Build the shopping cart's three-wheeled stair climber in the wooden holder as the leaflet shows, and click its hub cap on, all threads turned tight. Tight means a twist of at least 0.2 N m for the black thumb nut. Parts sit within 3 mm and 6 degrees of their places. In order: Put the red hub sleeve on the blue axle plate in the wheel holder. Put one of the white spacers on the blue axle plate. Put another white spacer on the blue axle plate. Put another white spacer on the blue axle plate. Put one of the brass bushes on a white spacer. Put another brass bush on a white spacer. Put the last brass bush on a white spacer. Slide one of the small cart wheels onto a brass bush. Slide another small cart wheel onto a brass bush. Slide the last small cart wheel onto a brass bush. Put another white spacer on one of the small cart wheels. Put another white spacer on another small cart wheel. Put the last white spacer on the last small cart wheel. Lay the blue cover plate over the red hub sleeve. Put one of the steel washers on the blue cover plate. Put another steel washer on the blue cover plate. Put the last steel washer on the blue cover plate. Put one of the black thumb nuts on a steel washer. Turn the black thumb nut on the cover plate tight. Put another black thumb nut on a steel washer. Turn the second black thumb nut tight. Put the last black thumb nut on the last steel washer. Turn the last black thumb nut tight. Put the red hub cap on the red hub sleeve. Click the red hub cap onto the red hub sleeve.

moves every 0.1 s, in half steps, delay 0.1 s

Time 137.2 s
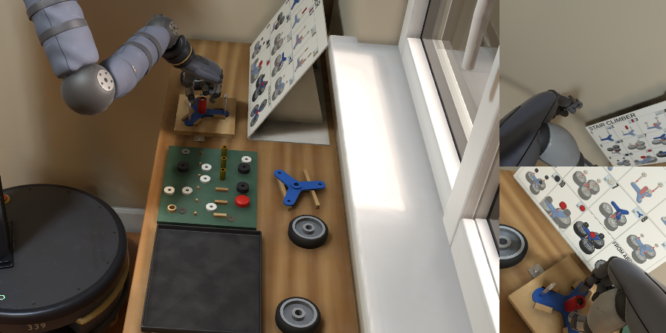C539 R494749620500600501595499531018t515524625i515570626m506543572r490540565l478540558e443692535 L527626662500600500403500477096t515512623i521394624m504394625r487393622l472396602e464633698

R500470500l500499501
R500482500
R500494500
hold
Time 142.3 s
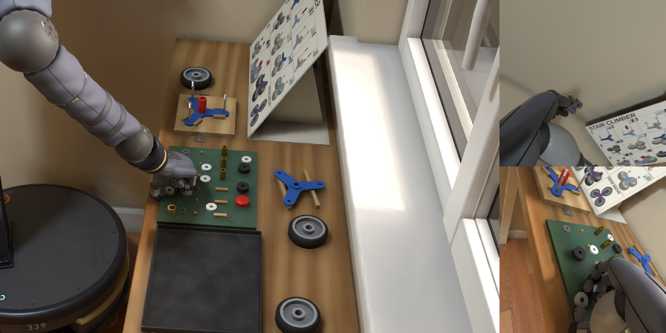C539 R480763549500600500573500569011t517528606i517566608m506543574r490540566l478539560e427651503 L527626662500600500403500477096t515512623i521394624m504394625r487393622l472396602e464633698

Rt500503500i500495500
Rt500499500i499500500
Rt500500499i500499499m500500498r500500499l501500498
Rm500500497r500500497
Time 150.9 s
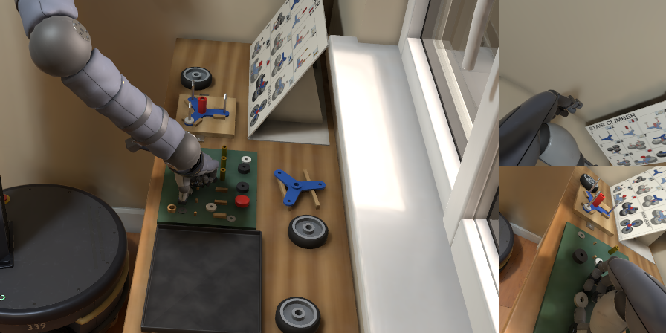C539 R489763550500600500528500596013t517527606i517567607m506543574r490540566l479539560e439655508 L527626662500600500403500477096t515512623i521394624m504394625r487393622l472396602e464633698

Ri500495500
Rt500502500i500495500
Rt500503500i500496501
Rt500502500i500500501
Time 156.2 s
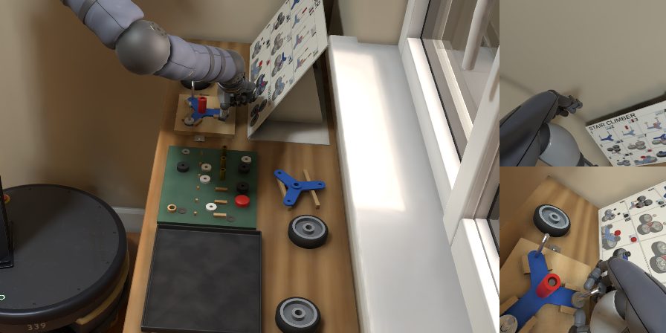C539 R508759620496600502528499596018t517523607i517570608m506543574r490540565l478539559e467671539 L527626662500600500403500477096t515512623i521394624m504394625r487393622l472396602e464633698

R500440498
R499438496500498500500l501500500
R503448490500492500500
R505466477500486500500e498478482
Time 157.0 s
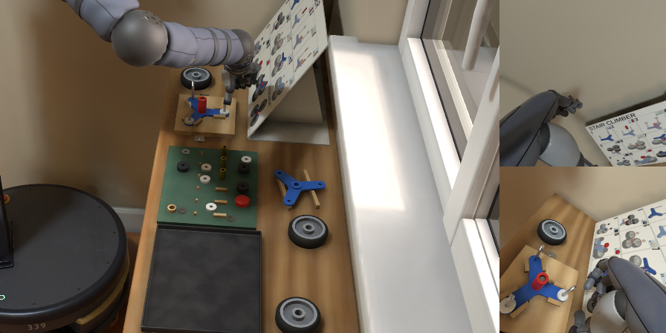C539 R510744613497600501516499599018t516523607i517570608m506543574r490540566l479539559e467662531 L527626662500600500403500477096t515512623i521394624m504394625r487393622l472396602e464634698

R507508461500478498500
R508514453500472500500
R509518448500472500500
R510518452500474498500
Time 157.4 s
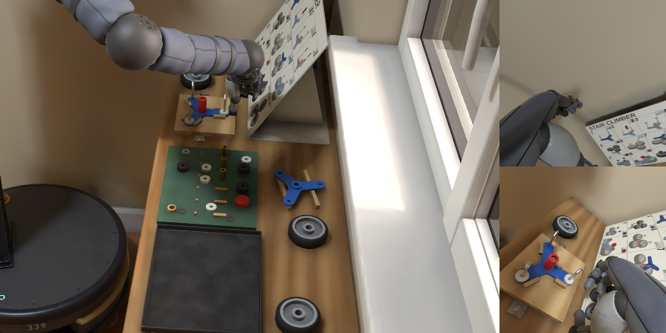C539 R511745604497600501500499600018t516523607i517570608m506543574r490540566l479539559e464664530 L527626662500600500403500477096t515512623i521394624m504394625r487393622l472396602e464633698

R510518452500474498500
R509520450500472498500
R515522445500470498500
R522526438498466498500e518508528
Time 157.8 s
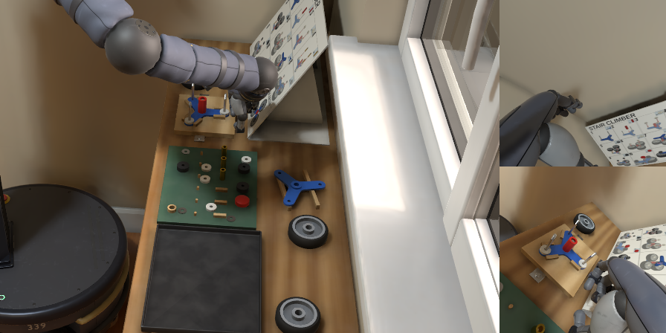C539 R513749594498600501480499598018t516523607i517570608m506543574r490540566l479539559e464666531 L527626662500600500403500477096t515512623i521394624m504394625r487393622l472396602e464633698

R528524438498464498500
R532522441500468498500
R527516458500476498500
R515508480
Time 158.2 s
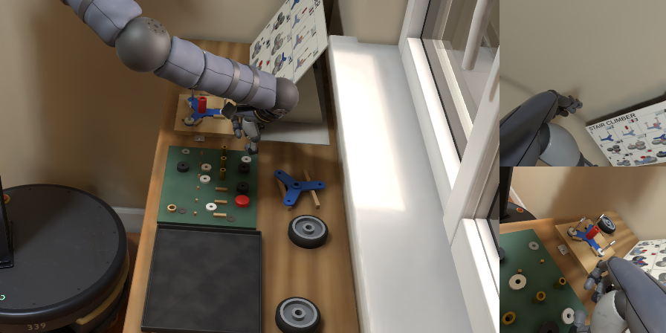C539 R519755581499600501457499590018t516523607i517570608m506543574r490540566l479539559e468669538 L527626662500600500403500477096t515512623i521394624m504394625r487393622l472396602e464633698

hold
hold
hold
R500520502
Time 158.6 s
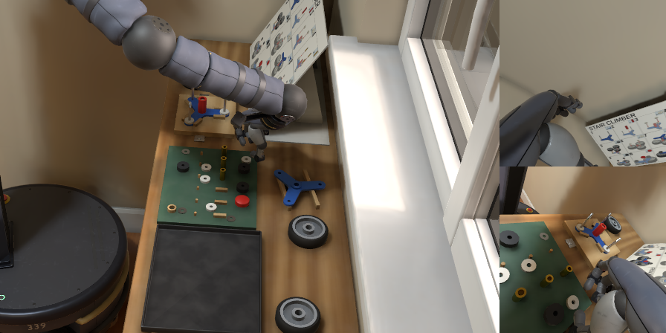C539 R520756578500600500452500588018t516523607i517570608m506543574r490540566l479539559e470670541 L527626662500600500403500477096t515512623i521394624m504394625r487393622l472396602e464633698

R499540506
R499540506
R500528502
R500514500
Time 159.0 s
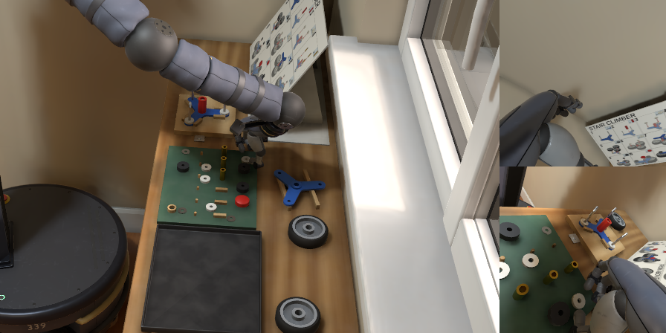C539 R520762579500600500452500588018t516523607i517570608m506543574r490540566l479539559e470673546 L527626662500600500403500477096t515512623i521394624m504394625r487393622l472396602e464633698

R498504500
hold
hold
Rt501504500i500496501
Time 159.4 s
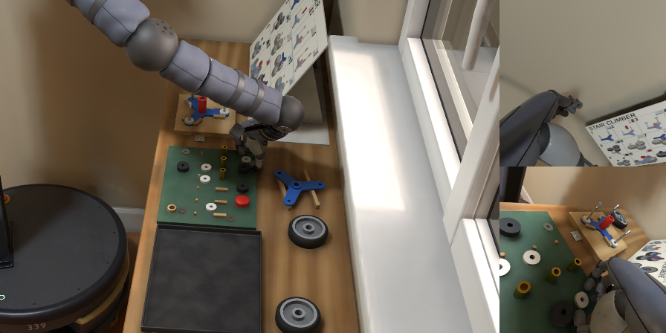C539 R520763579500600500452500588018t516523606i517570607m506543574r490540566l479539559e471674547 L527626662500600500403500477096t515512623i521394624m504394625r487393622l472396602e464633698

Rt501505500
Ri501495500
Rt500503500i500495500
Rt500502500i500495500
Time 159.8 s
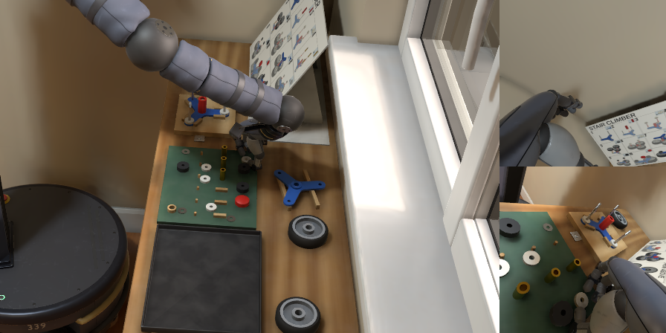C539 R520763579500600500452500588012t517527607i517566608m506543574r490540566l479539559e471674547 L527626663500600500403500477096t515512623i521394624m504394625r487393622l472396602e464633698

Rt500502500i500495501
Rt501500500i500500501
Rt500500499i500499499m500500499r500500499l500500499
R500500498t500501499m500500497r500500497l500500498
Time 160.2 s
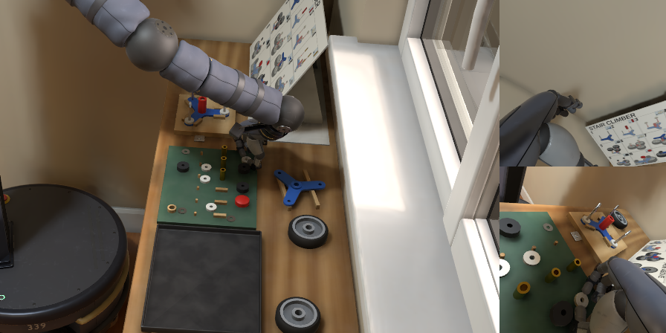C539 R520763579500600500452500588009t517528607i518562608m506543574r490540566l479539559e471674547 L527626662500600500403500477096t515512623i521394624m504394625r487393622l472396602e464633698

R500490500t500503499i501497499l500500497
R500476502m500500497r500500497
R492462517500506500500m500500497r500501498l500501498
R479456535500512500500i500497499e487470449
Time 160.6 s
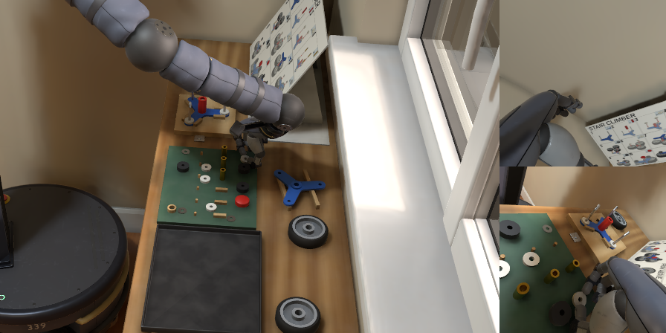C539 R520761579500600500452500588007t518530606i518561607m506543571r490540563l478539557e470673545 L528626662500600500403500477096t515512623i521394624m504394625r487393622l472396602e464633698

R463462556500518500500r500501499
R453468571500524500500
R449472582500526500500
R449474584500528500500
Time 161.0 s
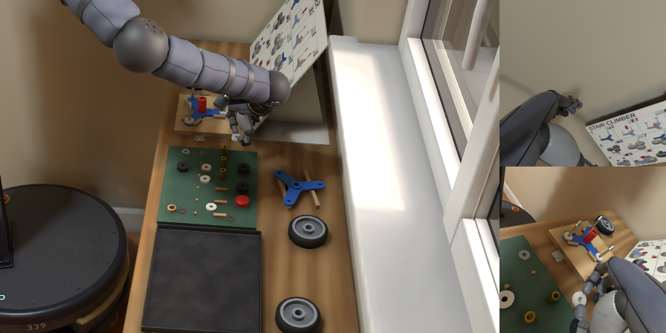C539 R514753590500600499464501593007t518530606i518561607m506543569r490541561l478540555e466668535 L527626662500600500403500477096t515512623i521394624m504394625r487393622l472396602e464633698

R449474582502528502500e494484483
R449474582502528502500
R451474581502526500500
R449476582500526500500
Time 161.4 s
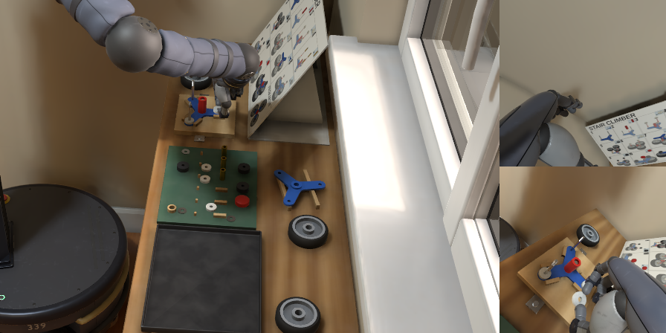C539 R503748607500600500484500599007t518530607i518561607m506543568r490541561l478540555e464664531 L527626662500600500403500477096t515512623i521394624m504394625r487393622l472396602e464633698

R449476582500528502500
R450476580502528502500
R459480566500524500500
R469486551500518500500
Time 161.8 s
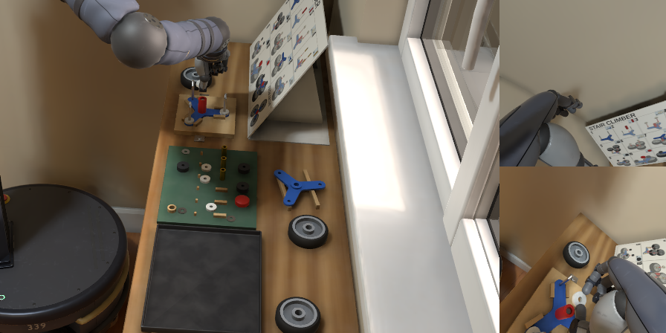C539 R492742625500600500503500600007t518530607i518561607m506543568r490541561l478540555e467664533 L527626662500600500403500477096t515512623i521394624m504394625r487393622l472396602e464633698

R484492528
R493498509
hold
hold
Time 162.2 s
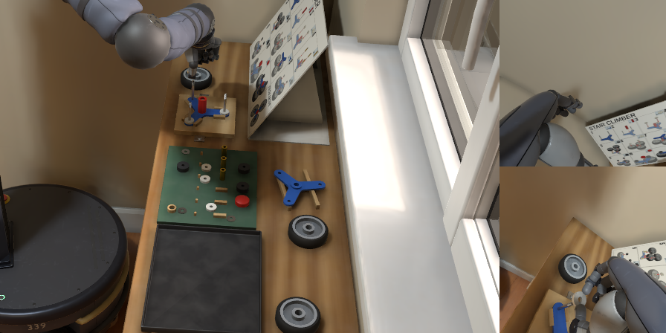C539 R488740632500600500511500599007t518530607i518561607m506543568r490541561l478540555e468666535 L527626662500600500403500477096t515512623i521394624m504394625r487393622l472396602e464633698

R504516501486500498500e515500520
R507530505473500496500
R505530507479500495500
R503526504490500497500
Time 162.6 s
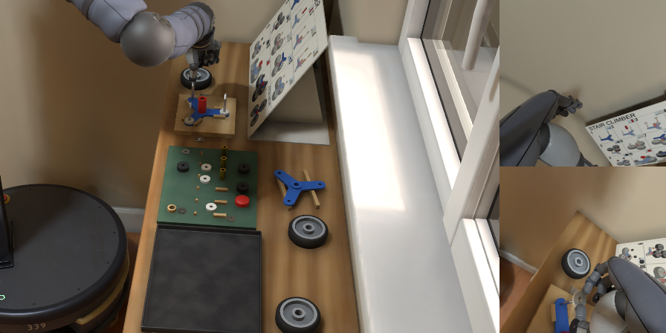C539 R489744632501600491511509599007t518530607i518561607m506543568r490541561l478540555e470666540 L527625662500600500403500477096t515512623i521394624m504394625r487393622l472396602e464633698

R500528500496500499500
R498534498
R500542498
R500546500
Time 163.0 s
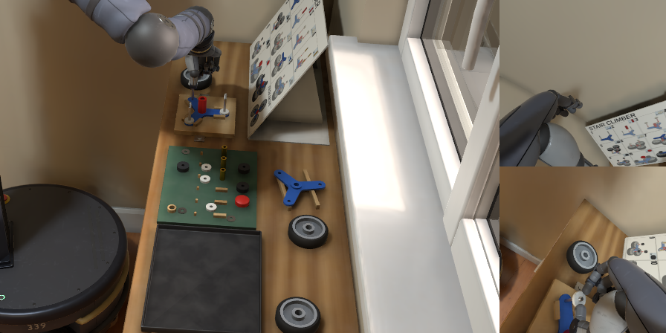C539 R489750632503599486511514598007t518530607i518561607m506543568r490541561l478540555e471670543 L527626662500600500403500477096t515512623i521394624m504394625r487393622l472396602e464633698

R500540500
R498532500
R500516500
hold
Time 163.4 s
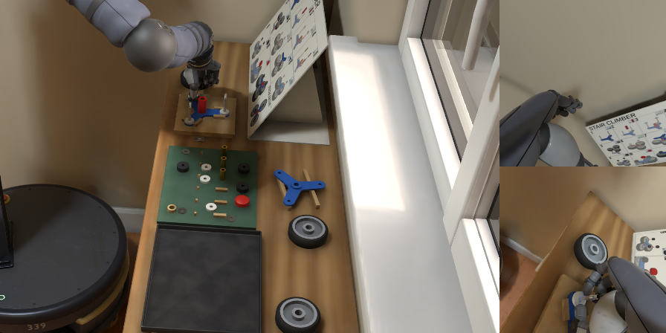C539 R489759632503599486511514598007t518530607i518561607m506543568r490541561l478540555e470673545 L527626663500600500403500477096t515512623i521394624m504394625r487393622l472396602e464633698

R500500500
hold
Ri500498500
Ri500499500
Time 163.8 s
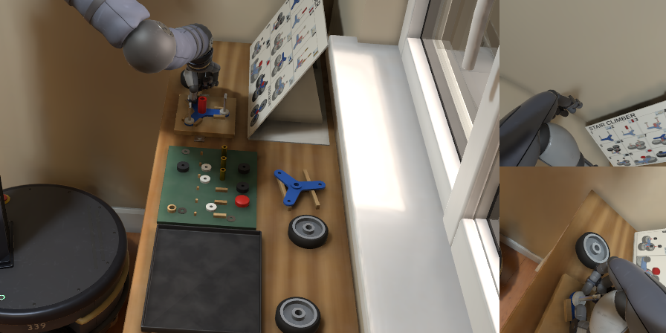C539 R489759632503599486511514598007t518530607i518561607m506543568r490541561l478540555e470674545 L527626662500600500403500477096t515512623i521394624m504394625r487393622l472396602e464633698

Rt500499500i500501500
Rt500497500i500502499
Rt500496500i500504499
Rt499494501i499507500m500500501r500500501l500500501
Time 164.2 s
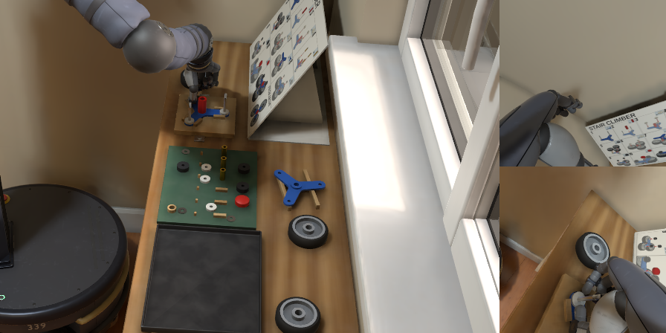C539 R489759632503599486511514598009t518528606i518562607m506543568r490541561l478540555e470674545 L527626662500600500403500477096t515512623i521394624m504394625r487393622l472396602e464633698

Rt499497500m500500503r500500502l500500502
Rm500500504r500499503
R500494500i500502500m500500504r500499503l500500502
R500470500r500500502
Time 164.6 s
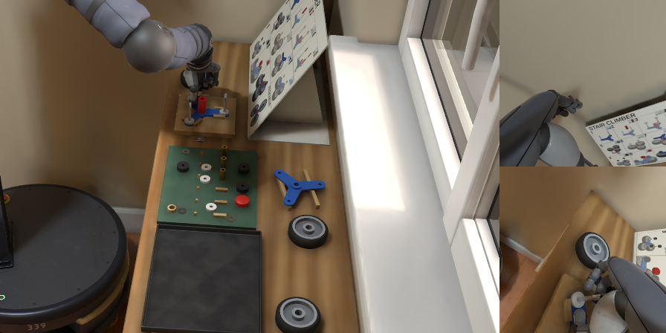C539 R489759632503599486511514598016t517524607i517569607m506543572r490540564l478540557e470674545 L527626662500600500403500477096t515512623i521394624m504394625r487393622l472396602e464633698

R502444498r500500502
R506430483500494502500
R513430466502486502500l501499501
R518456455503482504500m500500501
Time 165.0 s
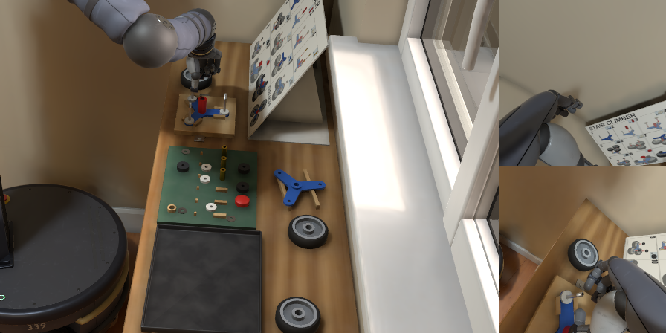C539 R490748629503599486508514599017t517524606i517570607m506543574r490540566l478540558e470669542 L527626663500600500403500477096t515512623i521394624m504394625r487393622l472396602e464633698

R519486451505480503500e496466470
R518504451505480503500
R518508453503482504500
R524512438505476503500
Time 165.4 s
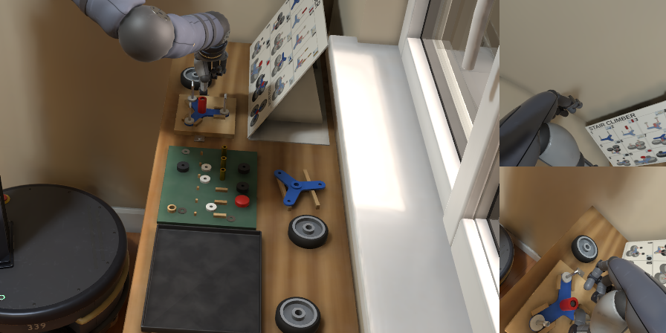C539 R494745619502599489494511599017t517524606i517570607m506543574r490540566l479539559e469661535 L527626662500600500403500477096t515512623i521394624m504394625r487393622l472396602e464633698

R530516421507468505500
R532518411507464505500
R536518408506462503500
R536518408506462503500
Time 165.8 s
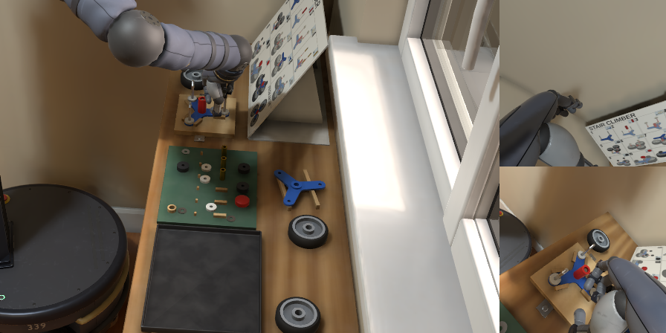C539 R500748602501600494471506596017t517524606i517570607m506543574r490540566l479539559e466662530 L527626662500600500403500477096t515512623i521394624m504394625r487393622l472396602e464633698

R534518412506464503500
R528516423506468501500
R522512438504474501500e510504513
R513506466502484500500
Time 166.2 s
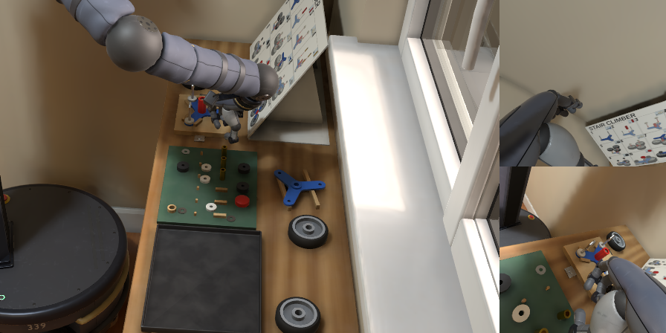C539 R507751585500600499449500586017t517524606i517570607m506543574r490540566l479539559e465664531 L527626662500600500403500477096t515512623i521394624m504394625r487393622l472396602e464633698

R507502489
hold
hold
R500518500t500503500i500497500
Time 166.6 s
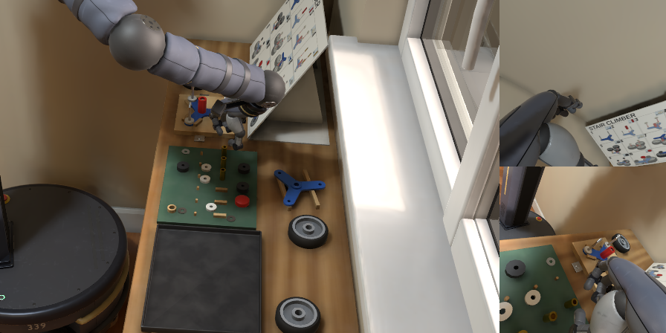C539 R508752582500600500445500583017t517524606i517570607m506543574r490540566l479539559e466664532 L527626662500600500403500477096t515512623i521394624m504394625r487393622l472396602e464633698

R500536500t500505499i500496499m500500499r500500499
R498540502t500502500i500497500m500501500r500501500
R500530502t501505498i501495498m500500499r500500499l500500499
R500516500t501499501i500500501m500500501r500500501l500500501
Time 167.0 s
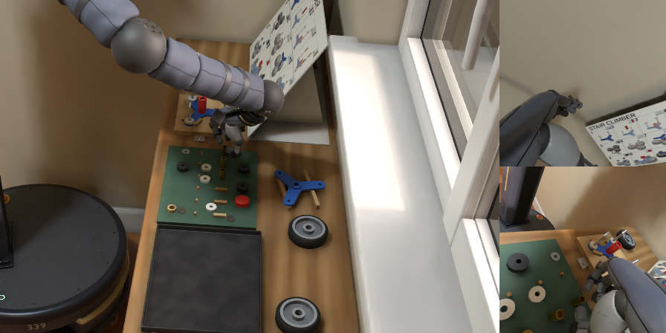C539 R508759582500600500445500583012t517528606i517566607m506543574r490540566l479539559e466668534 L528626662500600500403500477096t515512623i521394624m504394625r487393622l472396602e464633698

Rt501503499i501496499m500500499r500500499l500500499
Rt500498501i500502501m500500501r500500501l500500501
hold
Rt500502501i500497501
Rt500504500
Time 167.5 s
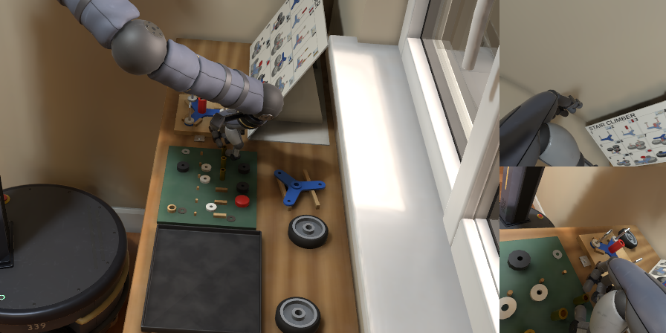C539 R508760582500600500445500583011t518528606i518566607m506543575r490540567l478539560e466669535 L527626662500600500403500477096t515512623i521394624m504394625r487393622l472396602e464633698

Rt500505500i500495500r500500499
Ri501495500
Rt500502500i501495500
Rt500502500i501495500
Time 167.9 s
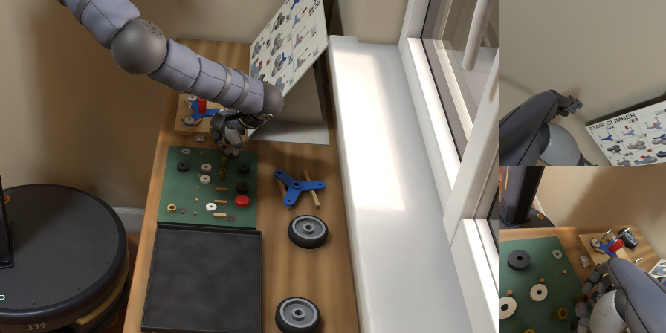C539 R508760582500600500445500583002t518534606i519559608m507543575r490540566l478539560e466669535 L527626662500600500403500477096t515512623i521394624m504394625r487393622l472396602e464633698

Rt500498499i500499499
Rt500501498i500498498m500500498r500500498l501500498
R500498500m500500497r500500497
R500488500t501503499m500500497r500500497l501500497
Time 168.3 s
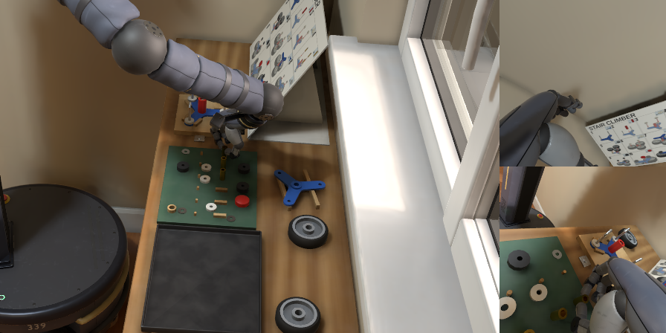C539 R508760582500600500445500583002t517533606i519557607m507543574r490540565l479539559e466669535 L527626662500600500403500477096t515512623i521394624m504394625r487393622l472396602e464633698

R499472504i500498500m500500497r500500497
R485458520t500502500m500500497r500500497l500500498
R467450541i501497499m500500497l500500498
R454450561t500502499i501496498m500500497r500501498e495470476
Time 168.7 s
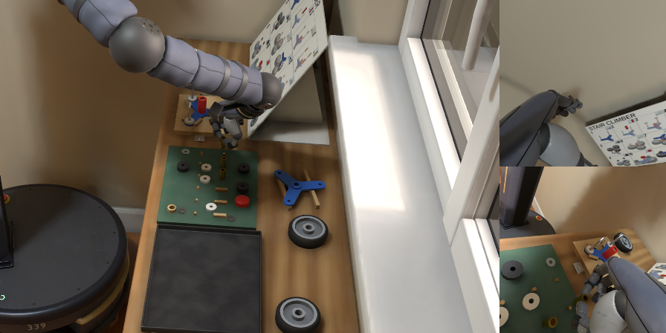C539 R506753585500600500445500583001t518534606i518557608m507543570r490540561l479539556e465666533 L528626662500600500403500477096t515512623i521394624m504394625r487393622l472396602e464633698

R443454572e500474484
R438458577t500503499m500501498l500501499
R440460577r499501499
R450466565
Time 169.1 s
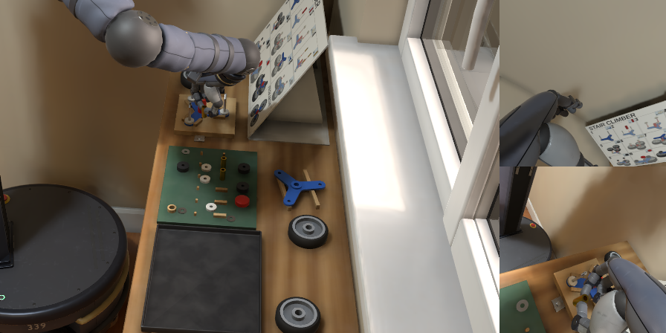C539 R494744600500600499445501583001t517534606i519557608m507544567r490541560l479540554e465661529 L527626662500600500403500477096t515512623i521394624m504394625r487393622l472396602e464634698

R460476550
R478488527
hold
hold
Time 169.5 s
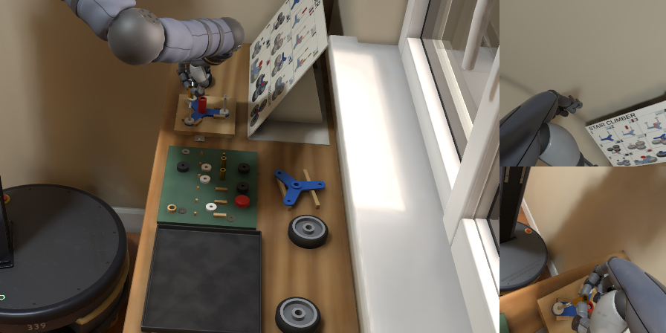C539 R487739609500600500445501583001t517534606i519557608m507544566r490541559l478540554e466661530 L527626662500600500403500477096t515512623i521394624m504394625r487393622l472396602e464633698

hold
R500500500
R500502502
R500514502503500504500
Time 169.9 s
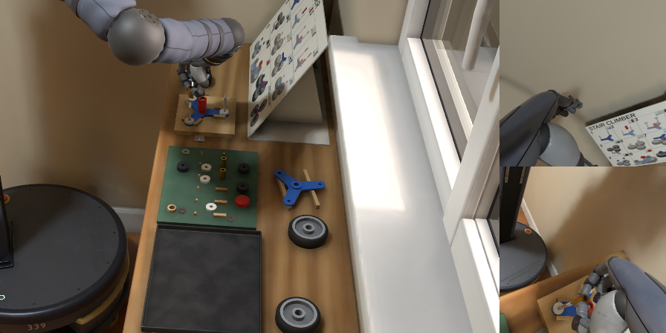C539 R487739609500600500445500583001t517534606i519557608m507544566r490541559l478540554e466661530 L527626662500600500403500477096t515512623i521394624m504394625r487393622l472396602e464633698

R498524502503500506500
R498526502503500504500
R500522502
R500526500
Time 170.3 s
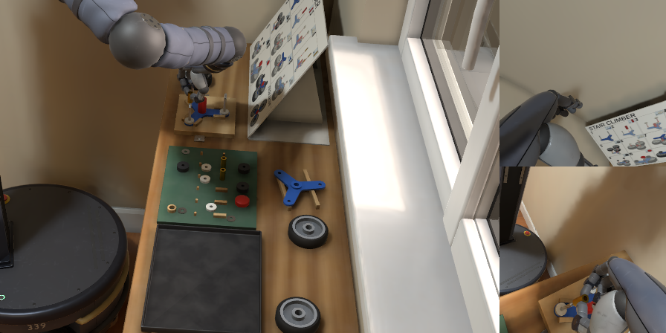C539 R487744610497600502445497583001t517534606i519557608m507544566r490541559l478540554e466663531 L527626662500600500403500477096t515512623i521394624m504394625r487393622l472396602e464633698

R500534500e504510512
R500540500
R500538500
R498532500
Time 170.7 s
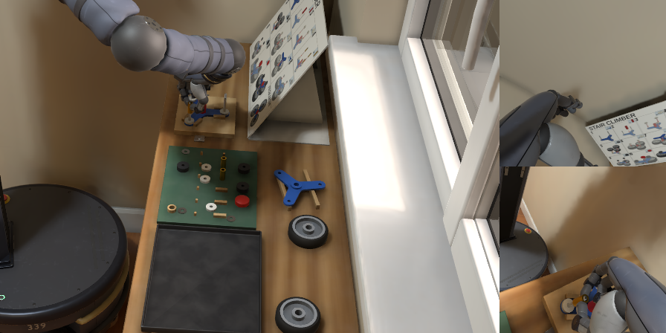C539 R487752610497600502445497583001t517534606i519557608m507544566r490541559l478540554e466666533 L527626662500600500403500477096t515512623i521394624m504394625r487393622l472396602e464633698

R500522500
R500512500
hold
hold
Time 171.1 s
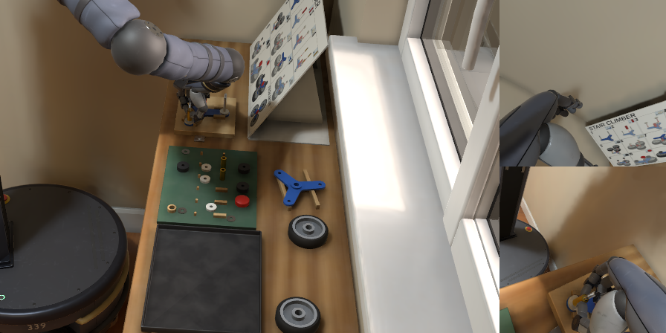C539 R487756610497600502445497583001t517534606i519557608m507544566r490541559l478540554e466669535 L527626662500600500403500477096t515512623i521394624m504394625r487393622l472396602e464633698

R500498500
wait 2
Rt501501499i500498499
Rt499500500i500499500
Rt500498500i500502500
Rt500497500i500503500
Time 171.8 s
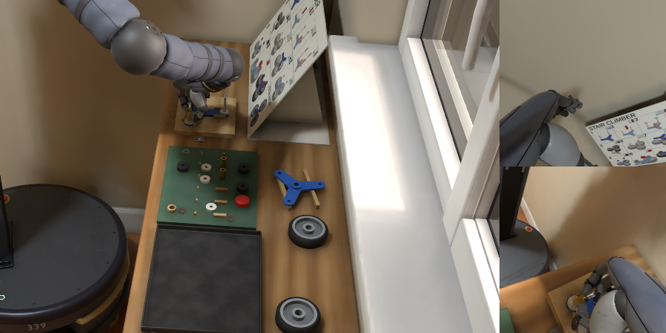C539 R487756610498600502445497583001t518534606i519557608m507544566r490541559l478540554e466669535 L527626662500600500403500477096t515512623i521394624m504394625r487393622l472396602e464633698

Rt500495501i500504500
Rt500493502i499508500m500500502r500500502l500500501
Rt500496500m500499505l500499503
Rm500500505l501498503
